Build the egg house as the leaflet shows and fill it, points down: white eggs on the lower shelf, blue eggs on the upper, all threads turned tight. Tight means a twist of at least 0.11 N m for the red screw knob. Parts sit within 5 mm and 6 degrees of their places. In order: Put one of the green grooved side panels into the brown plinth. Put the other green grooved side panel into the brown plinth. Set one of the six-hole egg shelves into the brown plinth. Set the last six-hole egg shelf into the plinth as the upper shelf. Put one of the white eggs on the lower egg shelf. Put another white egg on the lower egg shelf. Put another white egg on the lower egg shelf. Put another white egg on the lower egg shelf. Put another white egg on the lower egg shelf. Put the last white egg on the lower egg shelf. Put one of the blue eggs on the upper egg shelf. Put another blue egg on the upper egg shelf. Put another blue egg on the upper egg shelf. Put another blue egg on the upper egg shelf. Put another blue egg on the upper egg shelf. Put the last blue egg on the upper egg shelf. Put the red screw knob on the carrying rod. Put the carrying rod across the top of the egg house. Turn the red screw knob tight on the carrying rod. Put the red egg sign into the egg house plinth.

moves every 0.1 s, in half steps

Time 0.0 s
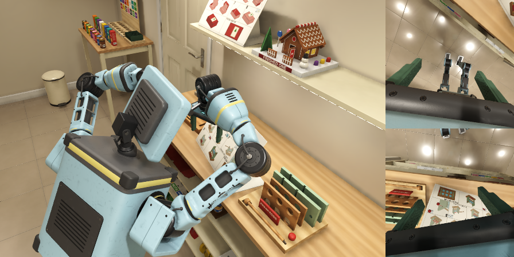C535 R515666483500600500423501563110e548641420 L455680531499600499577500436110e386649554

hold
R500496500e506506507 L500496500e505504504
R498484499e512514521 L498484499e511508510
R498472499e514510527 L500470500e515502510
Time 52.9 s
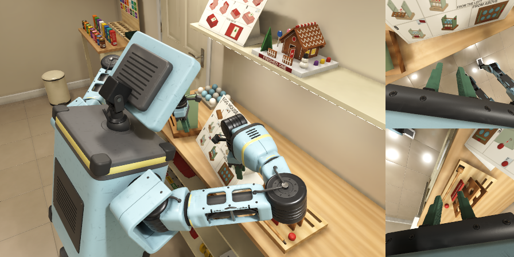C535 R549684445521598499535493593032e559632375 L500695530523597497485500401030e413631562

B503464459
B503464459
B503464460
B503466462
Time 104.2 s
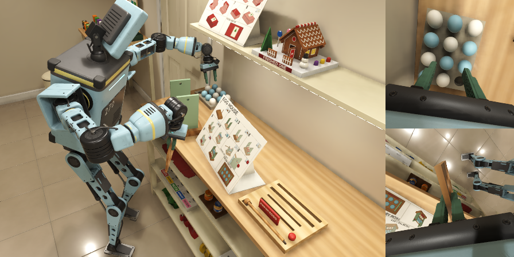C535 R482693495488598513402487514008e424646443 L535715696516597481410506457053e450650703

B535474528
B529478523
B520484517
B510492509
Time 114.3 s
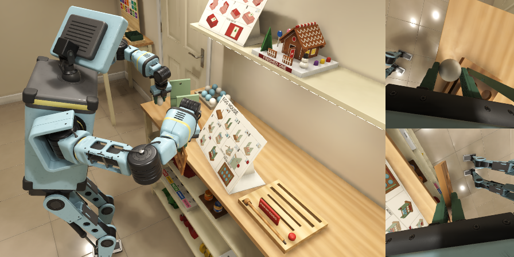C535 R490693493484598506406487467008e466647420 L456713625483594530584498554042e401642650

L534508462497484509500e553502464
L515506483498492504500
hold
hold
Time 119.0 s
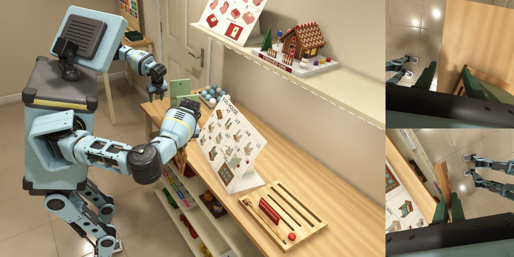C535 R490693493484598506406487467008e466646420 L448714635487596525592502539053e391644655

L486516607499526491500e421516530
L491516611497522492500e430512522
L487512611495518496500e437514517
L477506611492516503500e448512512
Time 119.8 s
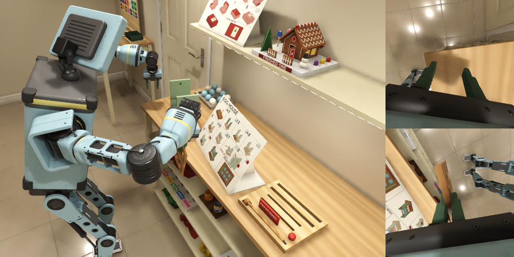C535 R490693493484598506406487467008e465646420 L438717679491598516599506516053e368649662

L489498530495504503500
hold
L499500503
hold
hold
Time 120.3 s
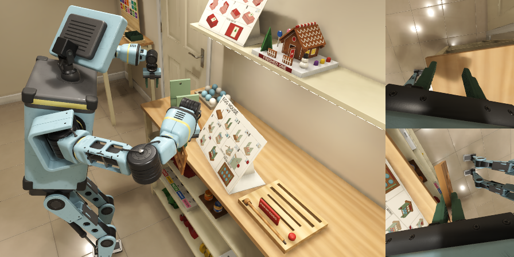C535 R490693493484598506406487467008e465646420 L437717681490599514599508515053e367649662

hold
hold
L501500497
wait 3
B501501499
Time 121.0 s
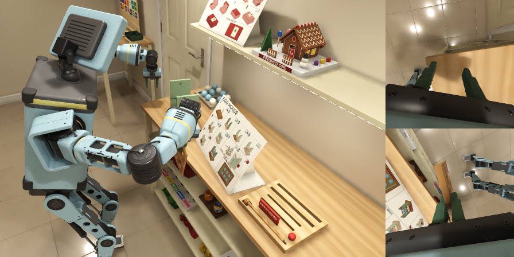C535 R490693493484598506406487467008e465646420 L437717681490599514599507515053e367649662

B502504496
B504509491
B506514485
B508519480
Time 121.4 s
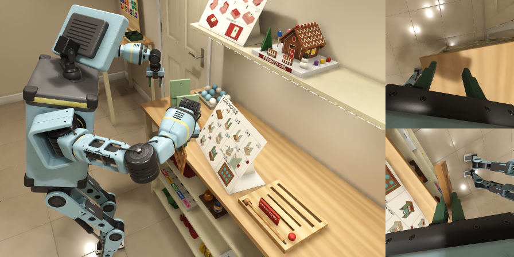C535 R490693494484598507405487471008e464646421 L443717683491599515599507511053e372649666

B510523476
B512527472
B514530468
B515532465
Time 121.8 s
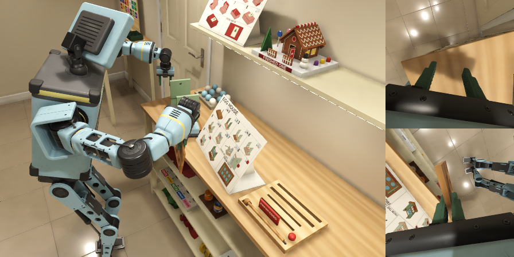C535 R490693496485598508403487479008e457646426 L460717689492599515600507502053e387649677

B515534464
B516535463
B516535462
B516535462
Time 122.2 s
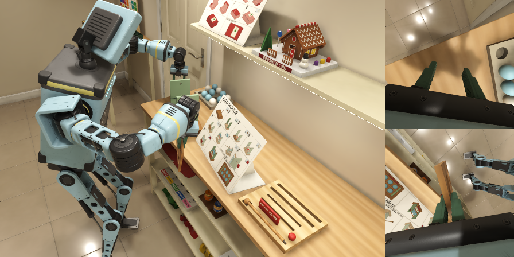C535 R490693499486598510401487491008e450646433 L483717694494599516599508491053e408649690

B516534464
B515532466
B514530469
B512526472
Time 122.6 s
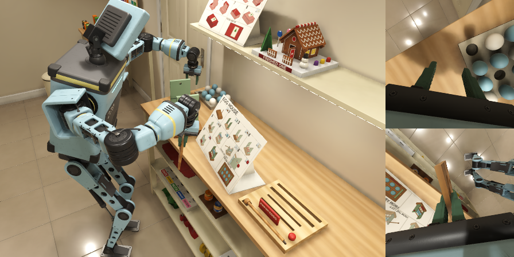C535 R491693502487598511401487501008e444646440 L504717696496599516598508481053e430649700

B510522476
B508518480
B506514485
B503509491
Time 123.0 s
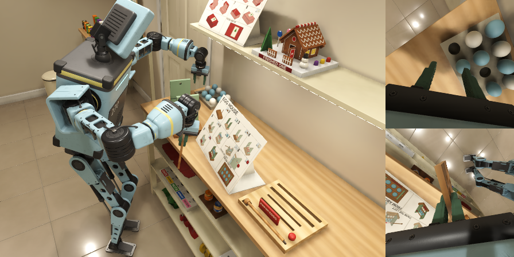C535 R491693503487598512401487506008e440646444 L515717696497599517597508475053e443649705

hold
hold
hold
hold
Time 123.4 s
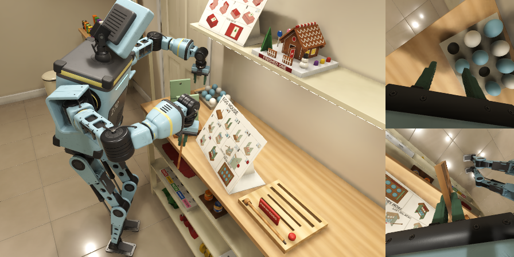C535 R491693502488598512401487506008e440646445 L515717696497599517597507475053e444649706

hold
hold
hold
hold
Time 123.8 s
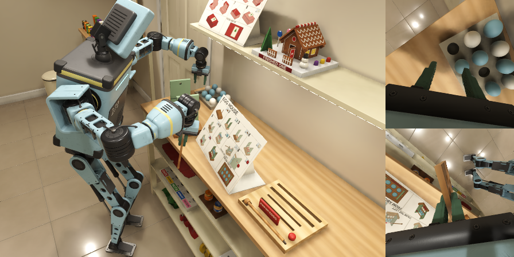C535 R491693503487598512401487506008e440646445 L515717696497599517597507475053e444649706

hold
hold
L509502508501502498500
L519504519502504497500
L537508535507506493500
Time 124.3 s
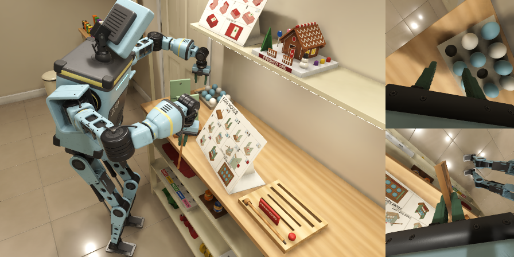C535 R491693502487598512401487506008e440646445 L517717698498598518596507474053e445649705

L552512549509508489500
L556520554507510488500
L552526552507510488500
L532530532
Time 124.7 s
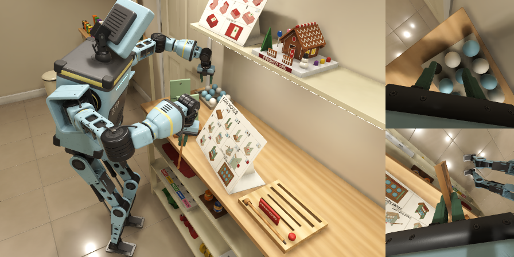C535 R491693503487598512401487506008e440646445 L528722710507597523595501468053e450651702

L512532510502502497500
L503520502
L500506500
hold
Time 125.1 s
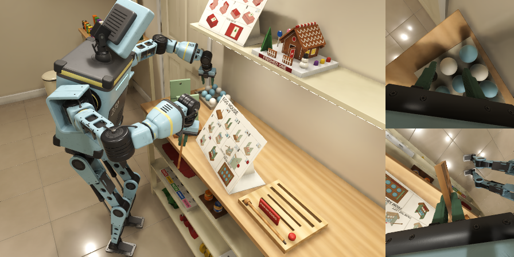C535 R491693503488598512401487506008e440646445 L530726711509597524594500467053e451652701

hold
L500512500
L500524500
L498536499502502501500
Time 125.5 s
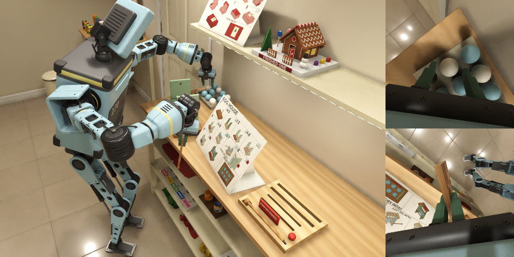C535 R491693502487598512401487506008e440646445 L530729711509597524594500467053e452653701

L499542497e513506491
L500538500
L500524500500500500486
L498512499
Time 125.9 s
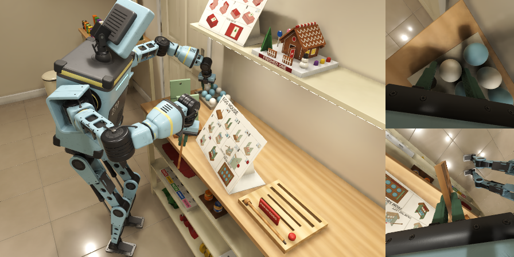C535 R491693503487598512401487506008e440646445 L530737711508596525594501466044e454655700

hold
hold
L500498500
L500482500
L500462500
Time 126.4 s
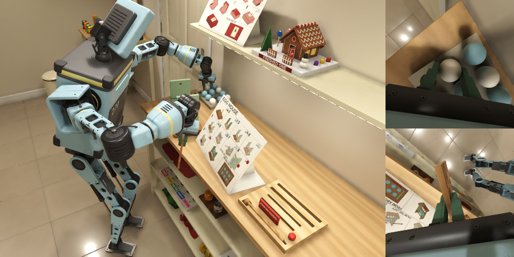C535 R491693503487598512401487506008e440646445 L530734711508596525594501466042e454654700

L500436500
L501418491502502501500
L509430456506514502500
L520456420512528503500e520478484
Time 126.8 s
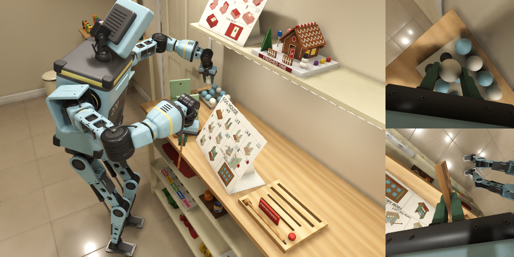C535 R491693503488598512401487506008e440646445 L531719704510596527591502459042e451650701

L527472397518536505500e538478470
L528474388518538505500e542480463
L527478387518538505500e547482456
L528476385519540503500e549480448
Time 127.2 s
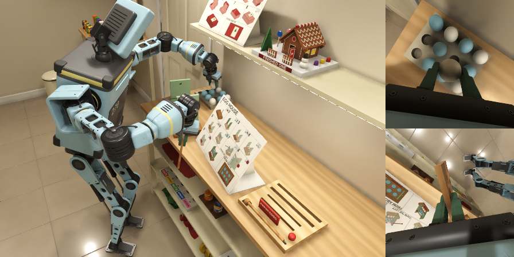C535 R491693503487598512401487506008e440646445 L538714680516592537575513435042e461645693

L525480386520540506500e551482442
L524476387518540505500e547480440
L510476395521544504500e538482448
L493468403522548502500e522476462
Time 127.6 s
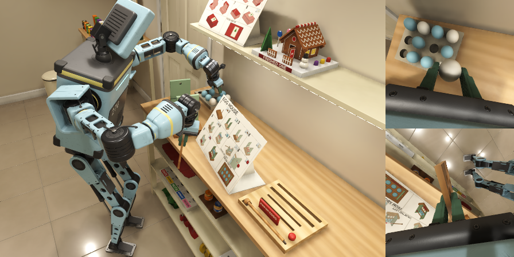C535 R491693502487598512401487506008e440646445 L542708656526586544550527418042e471641681

L466468415524554503500e508472479
L445464423528560504500
L433466427530564505500
L432460428528566504500
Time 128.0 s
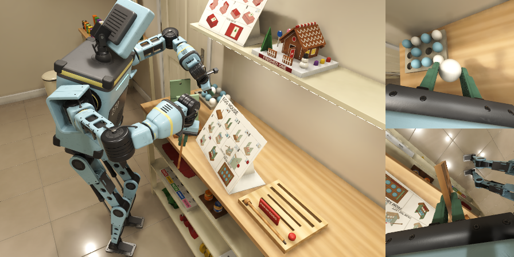C535 R491693503487598512401487506008e440646445 L531700638545577544507546412042e471635678

L429462429528564504500e494462491
L427466428527564505500e496462488
L424480429520564510500e495470490
L420500433513562517500
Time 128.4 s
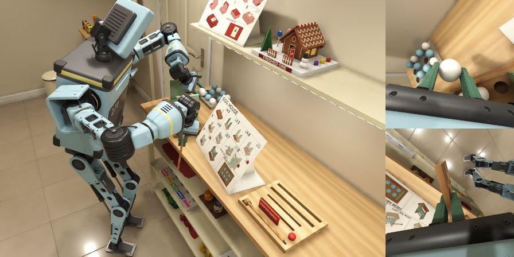C535 R491693502487598512401486506008e440646445 L515695622560574531463560429042e470628677

L415516439500562526500
L410534443492560535500
L406544447489558540500e485516528
L404546446488558542500e488514523
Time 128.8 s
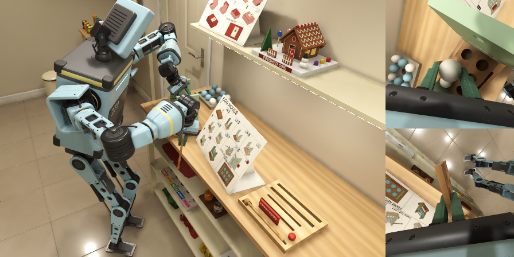C535 R491693503487598512401487506008e440646445 L495702610546589501422541453042e467629681

L401546447487556544500
L400544449487556544500
L405542452486554541500
L414538457487550539500
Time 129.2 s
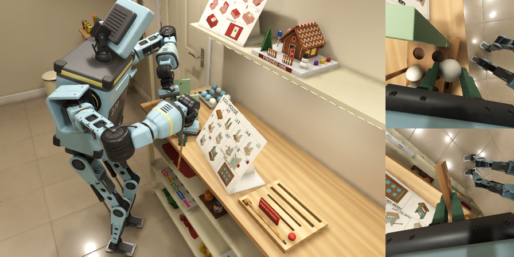C535 R491693502487598512401487506008e440646445 L476710600517597481402514484042e467634683

L435526468491538530500
L461516480493522519500
L480508490496510510500e504502493
hold
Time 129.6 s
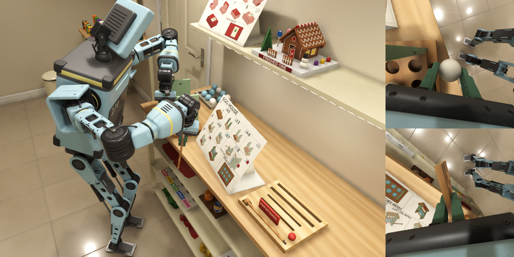C535 R491693502487598512401487506008e440646445 L466714595497597475400498504042e470637682

hold
hold
L519500503
L540502508
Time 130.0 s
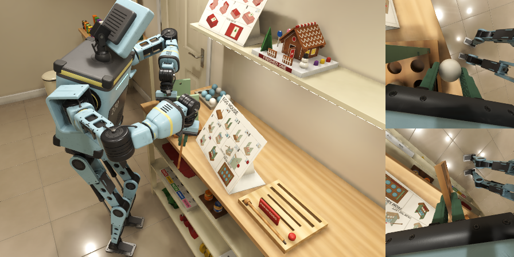C535 R491693502487598512401487506008e440646445 L469714595497597475400498504042e469637682

L567504514
L590504519501498498500
L600502521e499502502
L600504521
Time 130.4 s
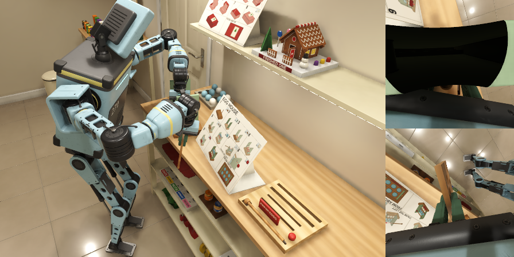C535 R491693503487598512401487506008e440646445 L488715600498597475400498503042e468638684

L588514518
L569526515
L543536511
L523540505
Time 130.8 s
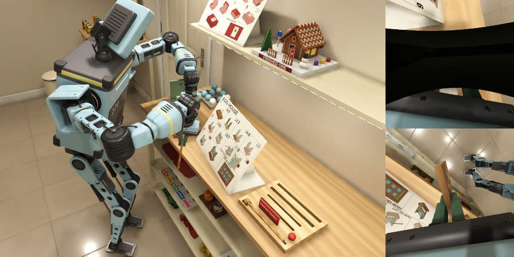C535 R491693503487598512401487506008e440646445 L501722603497597475400498503042e470642682

L509536501
L500526500e505504492
L498512499e502498497
hold
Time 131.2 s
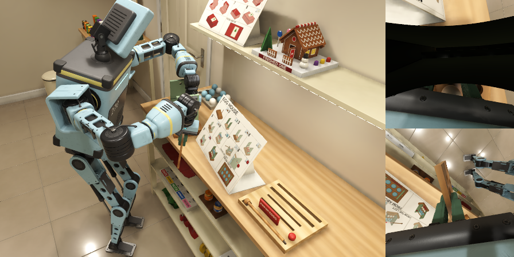C535 R491693503488598512401487506008e440646445 L501726603498597475400499503042e471644681

hold
hold
L501506498500500500510
L501506498500500500506
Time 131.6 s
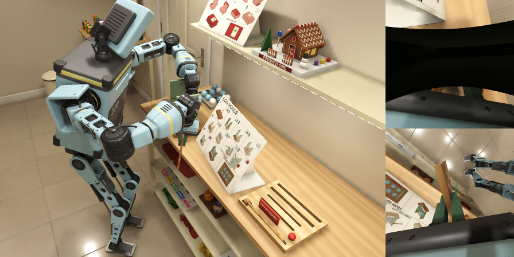C535 R491693503487598512401487506008e440646445 L501727603498597475400498503052e471644681

hold
hold
L499496502
L499482502
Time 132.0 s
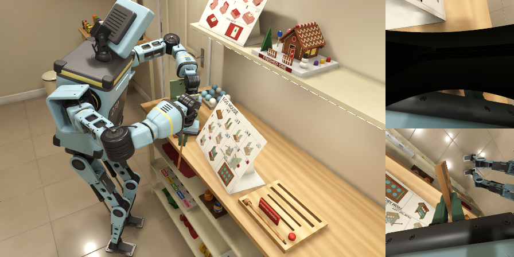C535 R491693503488598512401487506008e440646445 L501726603498597475400498503048e472644681

L498464499
L488450497
L471446493
L433464486e487472509
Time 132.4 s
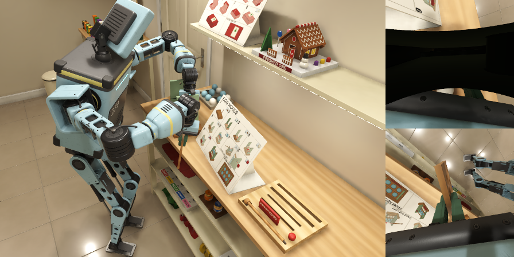C535 R491693502487598512401487506008e440646445 L496716602498597475400499503048e469641683

L398486478
L383496476500498500500
L390494480500496500500
L432478495497482501500
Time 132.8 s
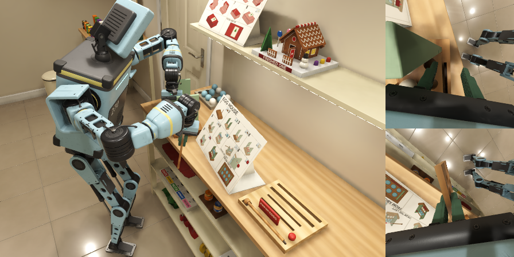C535 R491693502487598512401487506008e440646445 L473714597499597475400499500048e468637683

L479464515495462504500e473484528
L525450535494444506500e456482543
L557438548494434506505
L570434554492430505500
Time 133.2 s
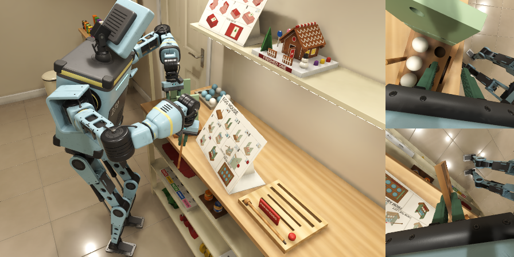C535 R491693503488598512401487506008e440646445 L480702605509596472410496457053e459634692

L572444558494432506500
L577458561498440503500
L581478566502450504500
L588500574506460502500e485500512
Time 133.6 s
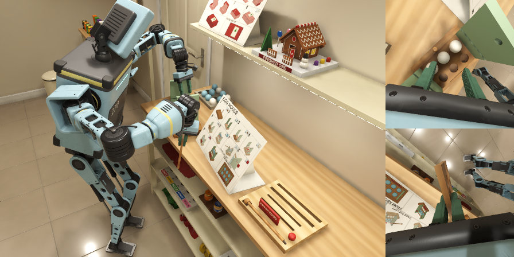C535 R491693502487598512401487506008e440646445 L497694619517596477436493423053e451635699

L591516581509468501500
L591526581510472499500
L587536583510476499500
L581540585508480495500
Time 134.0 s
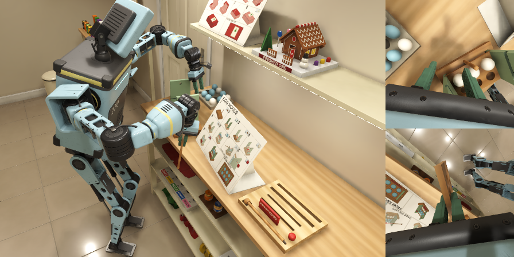C535 R491693502487598512401487506008e440646445 L516700638520597487453498412053e451637699

L574550585503482492500
L566558587499486490500e494526510
L561564586498490489500e491522511
L558564584498490489500
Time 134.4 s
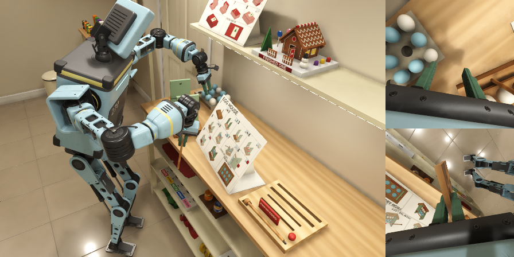C535 R491693503487598512401487506008e440646445 L530714657528595489463500407053e450643701

L553562576496490491500
L533562549497494493500
L516552520
L505530503
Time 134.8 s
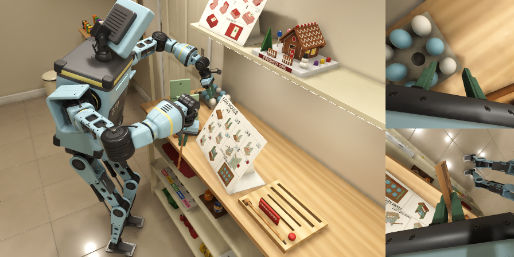C535 R491693503487598512401487506008e440646445 L536725667532594488467499406053e451648701

hold
hold
hold
L500512500
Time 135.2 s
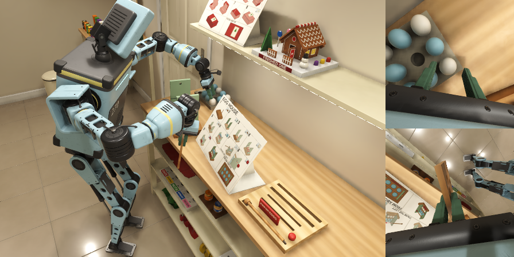C535 R491693502488598512401487506008e440646445 L536726667532594488467500406053e451648701

L502524501501500498500
L502538501
L503544499
L503538499
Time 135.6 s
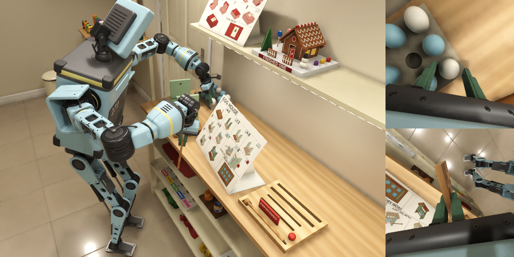C535 R491693503487598512401487506008e440646445 L536734667532594489467500406053e453651700

L502524501498500499485
L500512500
hold
hold
L498500499
